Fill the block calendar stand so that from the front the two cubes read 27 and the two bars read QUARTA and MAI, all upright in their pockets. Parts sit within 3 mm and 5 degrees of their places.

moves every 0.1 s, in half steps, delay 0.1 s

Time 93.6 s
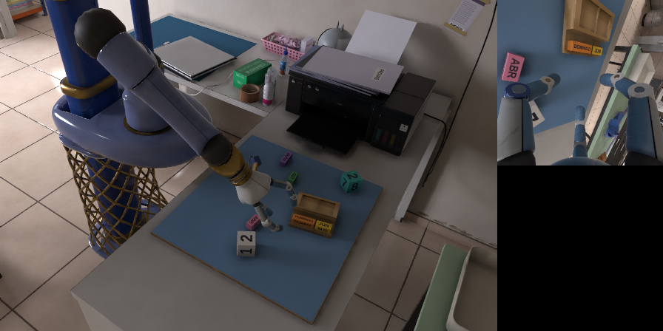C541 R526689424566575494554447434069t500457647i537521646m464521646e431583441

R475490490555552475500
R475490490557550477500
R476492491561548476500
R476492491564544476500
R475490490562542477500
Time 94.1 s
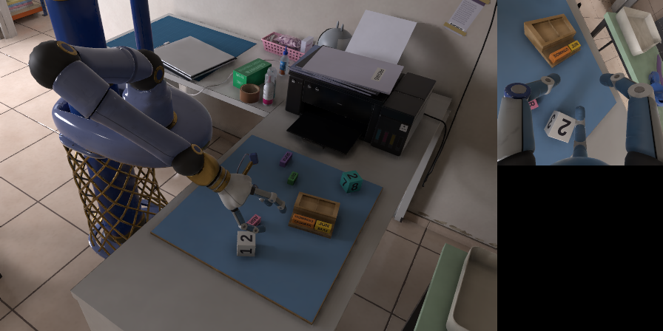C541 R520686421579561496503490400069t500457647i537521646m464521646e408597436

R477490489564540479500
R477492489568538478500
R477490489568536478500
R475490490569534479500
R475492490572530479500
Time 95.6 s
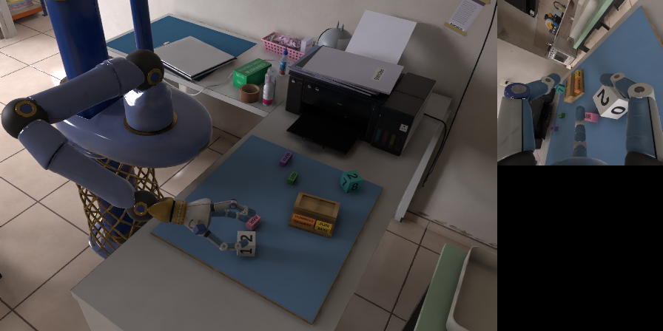C541 R506691415597522500478597500069t500458647i537521646m464521646e379635441

hold
R496520495500500500500
R495540491
R498538494
R499532498t500504499i498499500m502499500
R500528500t500509499i493496500m507496500
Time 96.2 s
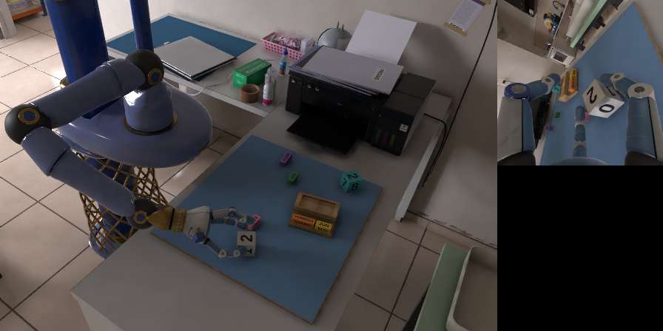C541 R505697414597522500478597500069t500458647i537521646m464521646e380639440

R500526500t500512500i490494500m510494500
R500518500t500512500i490494500m510494500
R500510500t500501500i499499500m502499500
R500506500t500500499i496499498m504499498
R500504500t500500499i494499498m506499498
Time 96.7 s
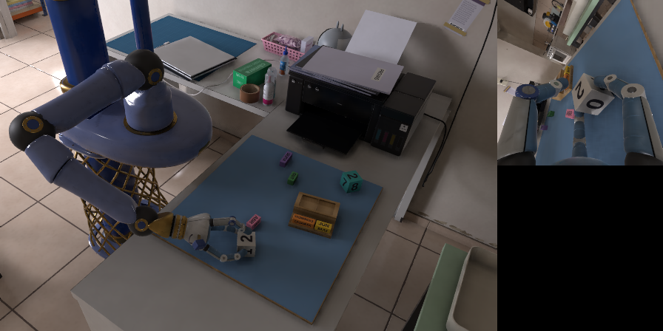C541 R505703414597523500477597500048t500471647i529515647m470515647e381643439

R500502500t500505499i492497498m509497498
R500502500
hold
R500498500
R500496500
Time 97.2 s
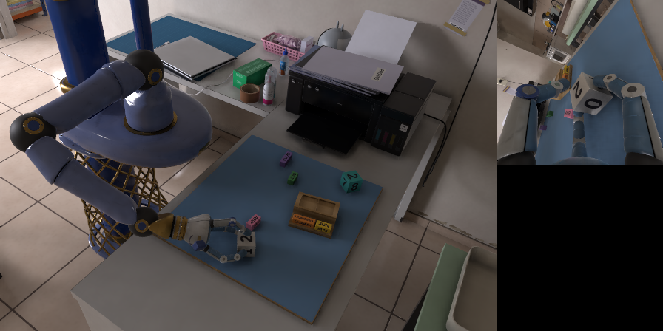C541 R505704414597523500477597500044t500474645i529514646m471513646e381644439

R500492500
R501480502496500501500
R505470503487496503500
R512476508468488509500
R519484513451482514500
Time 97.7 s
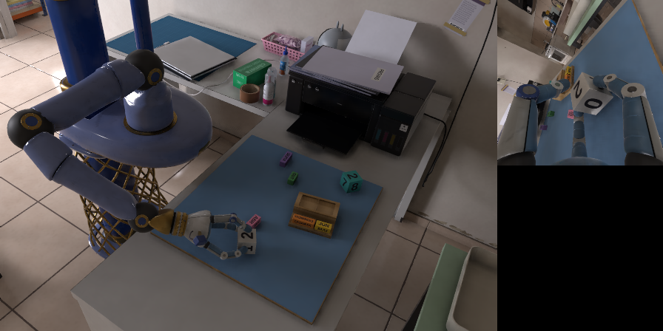C541 R505700414597524500476597495044t500474645i529514646m471513646e381640439

R524490519438476517500
R527492519432470520500
R528492520429466519500
R528494520429462519500
R530494522434458518500
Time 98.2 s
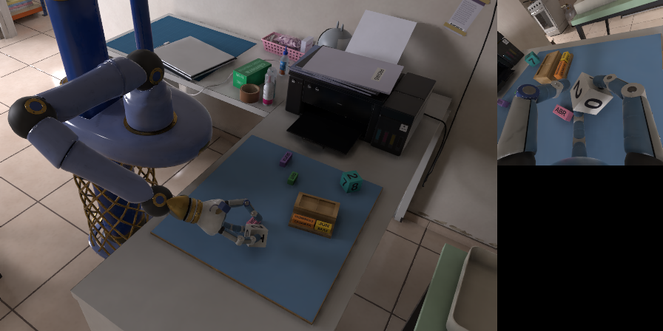C541 R512697419591541504471571436044t500474645i529514646m471513646e388629435

R531494520435456517500
R530494519437454516500
R528494520438452517500
R528494520439448516500
R528494520442444516500
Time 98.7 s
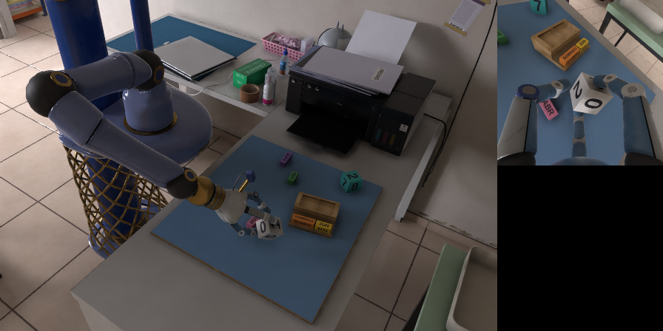C541 R520696425579560509501514401044t500474645i529514646m471513646e406609431

R528494520445442513500
R528494520448442514500
R527494519451440514500
R530494519452436512500
R530494519455434513500
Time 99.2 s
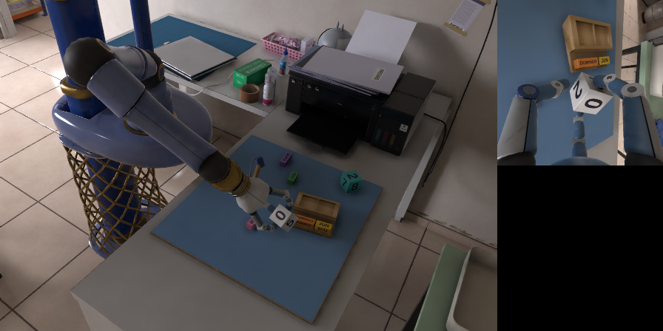C541 R527695430563576514555468423044t500474645i529514646m471513646e428593434

R528494520460432511500
R528494520461430510500
R530494519464428510500e549500508
R530496519468428509500e545512500
R530496519471426509500e545516500
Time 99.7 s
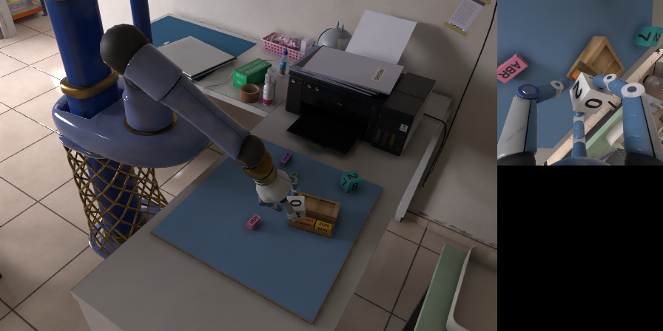C541 R535694436544588518590457490044t500474645i529514646m471513646e444589438

R530494519473424508500
R531494520477424507500
R531496520481424509500
R530496519485424508500
R527498519488428505500
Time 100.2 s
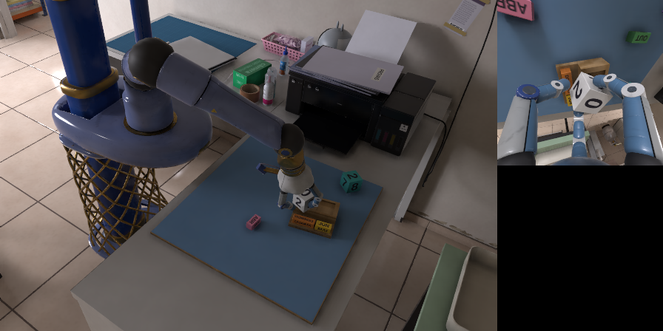C541 R543693441522595520572470563044t500474645i529514646m471513646e457595437

R523502517491438505500
R515512511495458504500
R510520505498476501500
R504514502
R501504502
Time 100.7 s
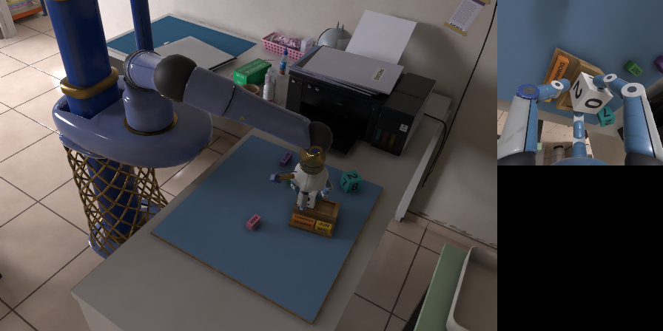C541 R548696445508597522533477591044t500474645i529514646m471513646e468604438

hold
R498500501500500500500
hold
hold
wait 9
R506498500503500500500
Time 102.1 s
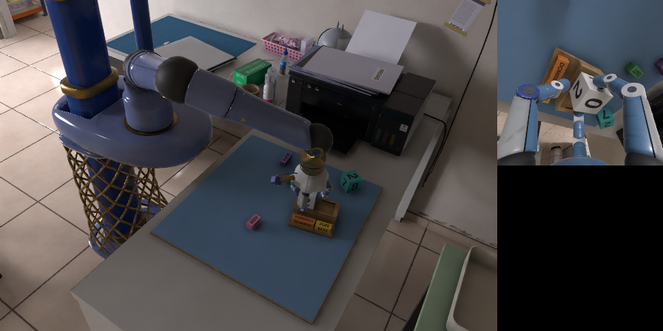C541 R548697445507597522533477592044t500474645i529514646m471513646e468604438

R508500501506500498500
R506502500506500498500
R502504499
R500506500
R500506500
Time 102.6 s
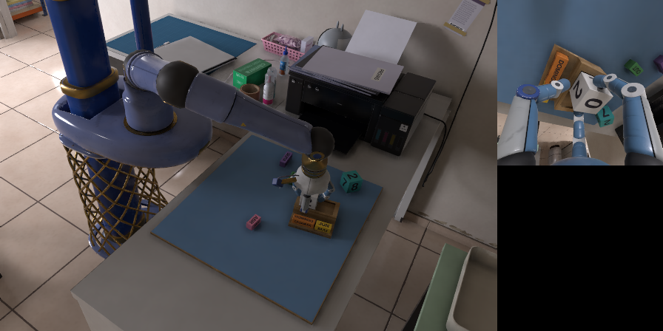C541 R549697445508596525533474591044t500474645i529514646m471513646e468606437

R500506500
R500504500
R500502500
hold
hold
hold
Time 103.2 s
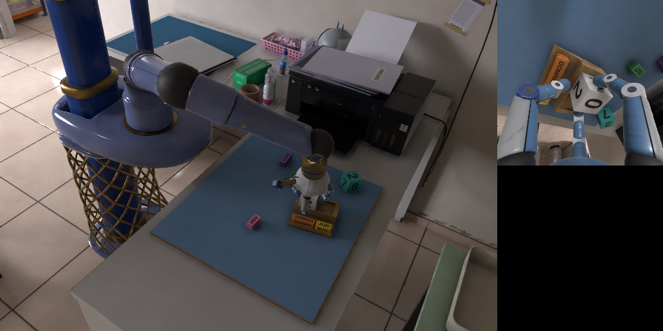C541 R549699445508596525533474591044t500474645i529514646m471513646e469607437

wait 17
Rt500499500i493499499m506499498
Rt500494501i498502500m502502500
Rt500488501i503505500m496506500
Rt500488501i505506500m495506500
Ri505505500m495506500
Rm497503500
Ri501501500m499501500
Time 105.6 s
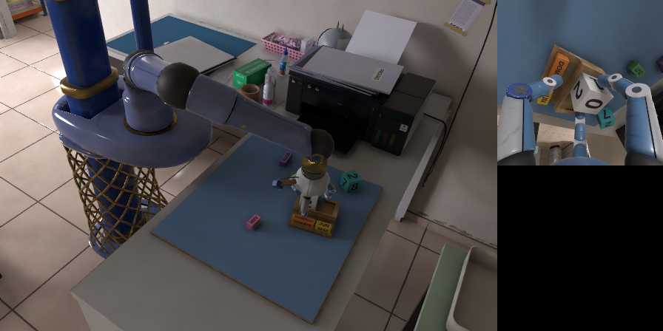C541 R549699445508596525533474591063t500461646i534520646m466520646e469607437

hold
R500488500
R500470500e493490501
R504450505497498500500t500497500i502501500m497501500e491478505
R511434509493494495500
R528444526482486489500t500498500m498501500
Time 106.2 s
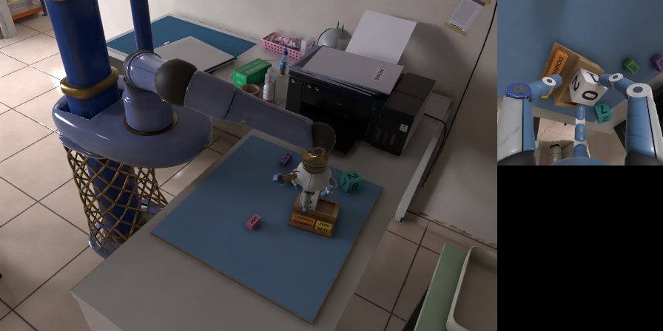C541 R550692445509597524532474591065t500460646i535520646m465520646e468604437

R554476546467476481500
R572500561459468480500
R579508566456466486500
R582510566455466494500e586496577
R583512568456464504500e596518586
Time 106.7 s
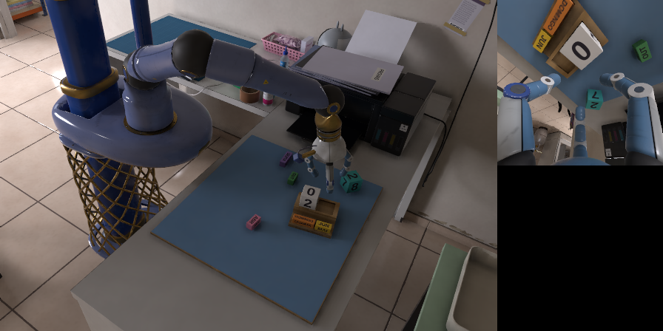C541 R565686457519598498507501600068t500458646i536521646m464521646e478594450

R579514563459466514500e598538590
R571512557465472518500
R554516543475478517500
R534524526484486512500
R518522514491492505500
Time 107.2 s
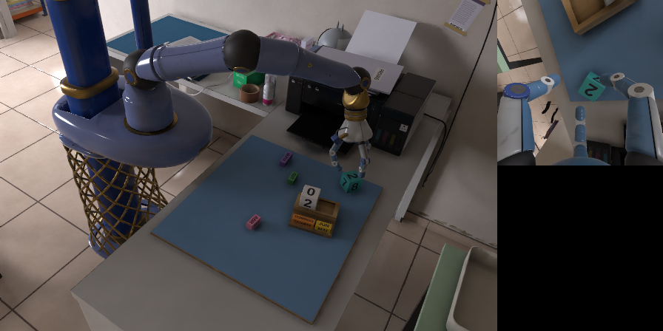C541 R585690472512595471475531592068t500458646i536521646m464521646e502604472

R507510505496496501500
hold
hold
R500518500
R500534500500502500500
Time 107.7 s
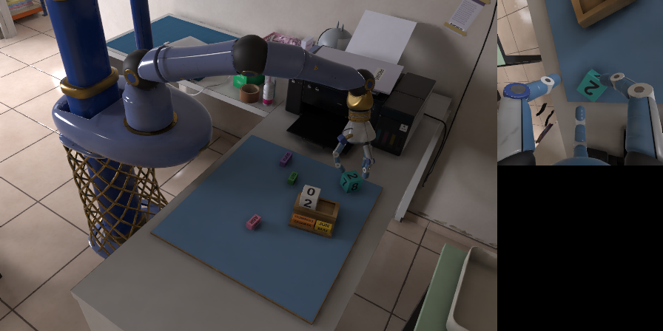C541 R587693474511594467471534589068t500458646i536521646m464521646e505608476

R500532500
R499526498t500503500i498499500m502498500
R499526498t500508500i493496500m507496500
R502524499t500512500i490494500m510494500
R500516500t500512500i490494500m510494500
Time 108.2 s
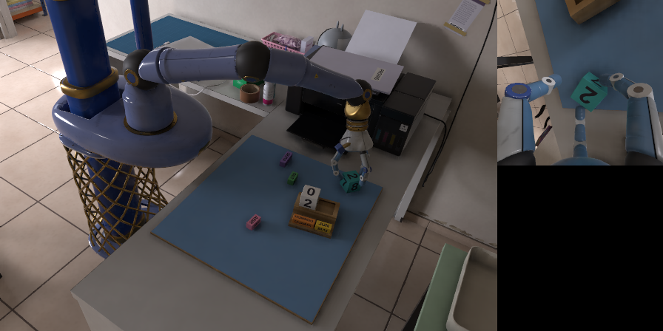C541 R587701474510594467472534590063t500461647i534520646m466520647e507612477

R500510500t500501500i499499500m501499500
R500506500t500500499i496499498m505498498
R500504500t500500499i495498498m506498498
R500502500t500505499i492497498m509497498
R500502500m508497498
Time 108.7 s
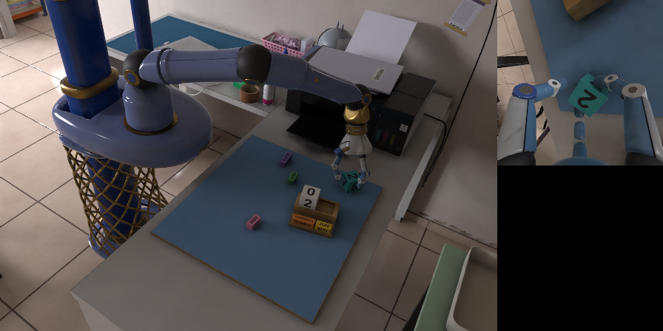C541 R587704474510594467472534590049t500469646i529515646m471515646e508614477

hold
R499500498
R499498498
R499494498
R497478497500496500500
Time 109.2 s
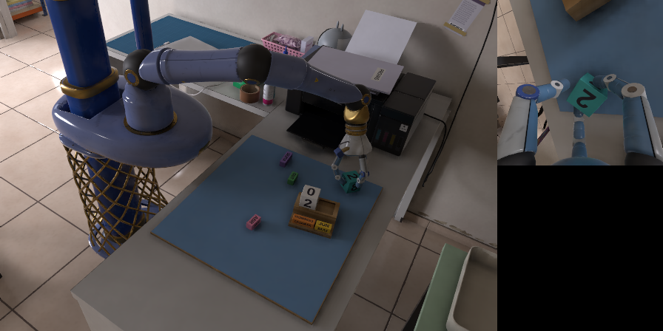C541 R587704474510594467472534590045t500473645i529514646m471514646e507613477

R495464491502490499500
R481462472504476499500e462462451
R466468452506458498500
R456468438506444498500
R451466429504436499500
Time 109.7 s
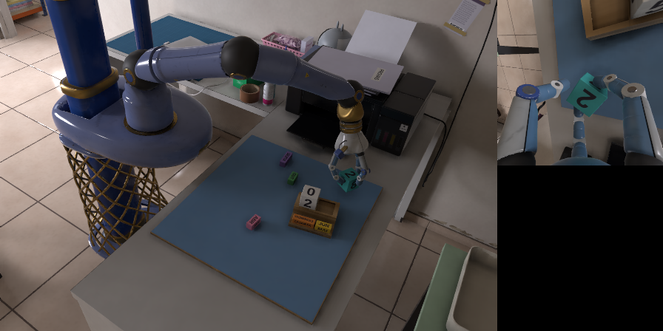C541 R582695466519594473451533581045t500473645i529514646m471514646e499605467

R447468424502434499500
R446470423497436500500e409482423
R452478430494442502500e422496435
R463494442494452502500e441506451
R478518466497472500500e472514471
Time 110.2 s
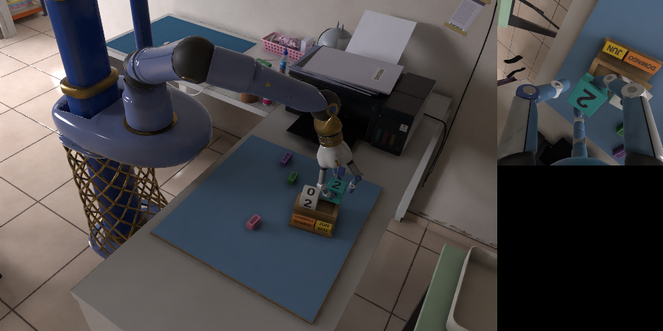C541 R569688447531594487414534539045t500473645i529514646m471514646e476597447

R492534488e498518489
R500524500e507514496
hold
hold
hold
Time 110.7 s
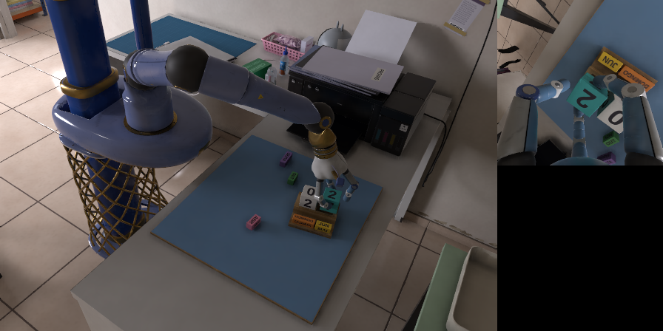C541 R567693444532594488412534532045t500473645i529514646m471514646e473600442

R500500500
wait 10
R491502502498498504500
R484504503
R489504502
R496504501
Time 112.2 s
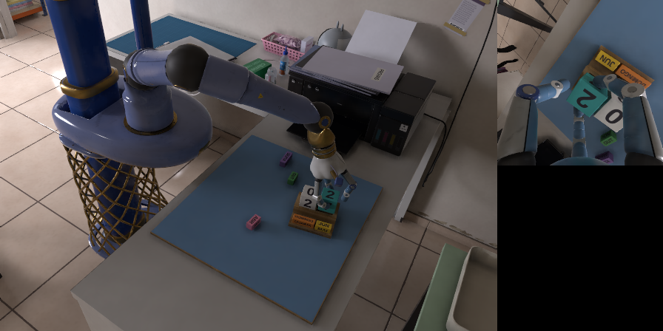C541 R565694445531594488411533531045t500473645i529514646m471514646e473599443

R500504503
R500504503
R500506500
R500506500
R500506500
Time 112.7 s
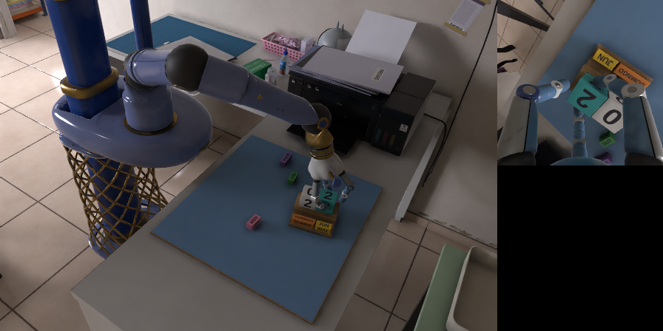C541 R565695445531594488411533531045t500473645i529514646m471514646e473600443

R500504500
R500502500
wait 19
Rt500495501i497501500m503502500
Rt500490501i503504500m497505500
Rt500488501i505506501m494506501
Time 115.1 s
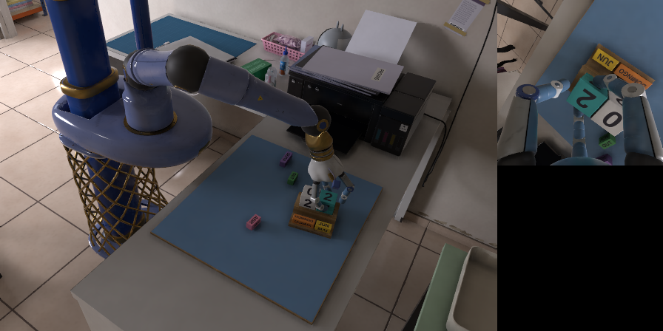C541 R565696445531594488411533531045t500472646i529514646m471513646e473600443

Ri505506500m494506500
Rm496503500
Ri502501500m499501500
hold
R500490500t500495500i504502500m497502500
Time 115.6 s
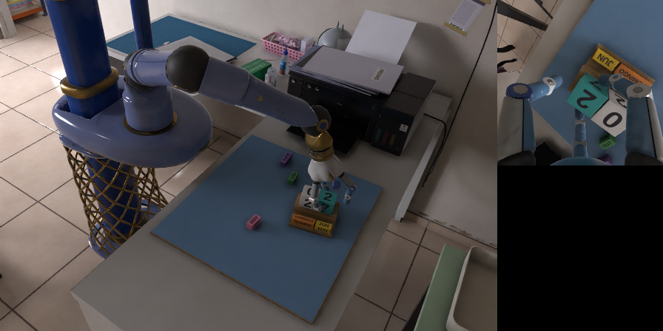C541 R565696445531594488411533531064t500461647i535520646m465520646e473600443

R497470500t500489500i508505500m492505500
R488448505498500501500t500487500i510506500m489506500
R468428515497500500500m492505500
R452416524497500500500t500496500e447436515
R443414526i502501500e439436519
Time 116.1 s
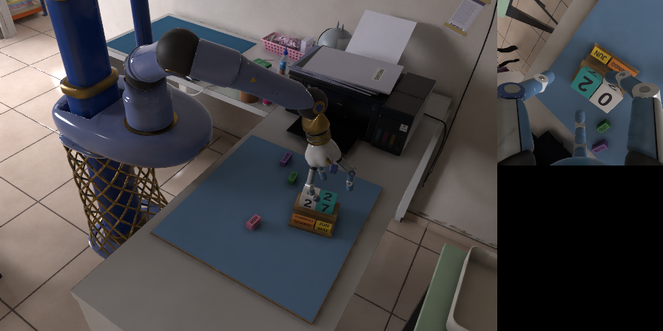C541 R560683447531594486411534531088t500447647i544526647m455526647e468592445

R447424525498500501500e445444522
R459440520
R472460514
R487482506
hold
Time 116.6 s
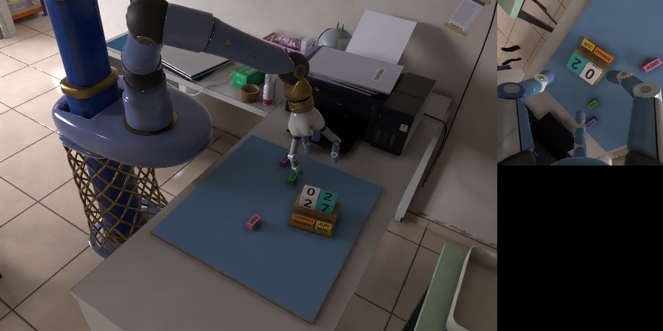C541 R549666452532594485411535530090t500447647i545526647m455526646e454578450

hold
hold
hold
hold
hold
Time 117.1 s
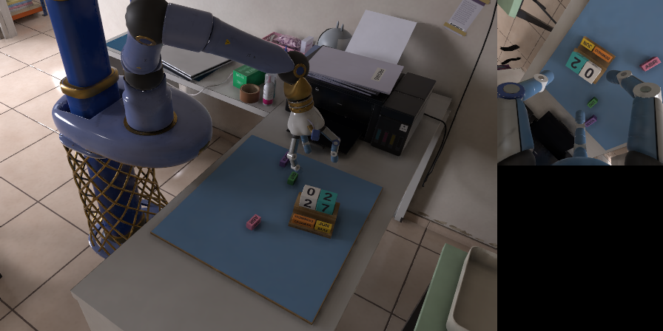C541 R549666453531594486411534530090t500447647i545526647m455526646e454578450

hold
hold
hold
hold
hold
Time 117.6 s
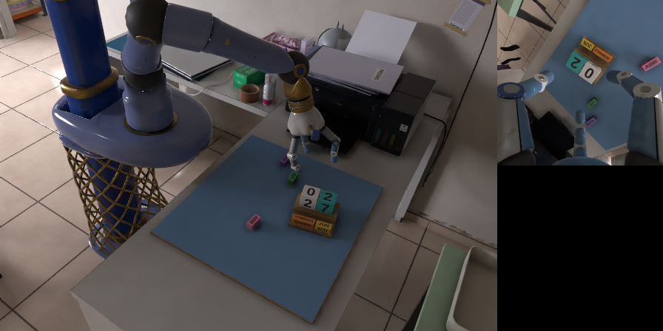C541 R549666453531594486411534530090t500447647i545526647m455526646e454578450

done
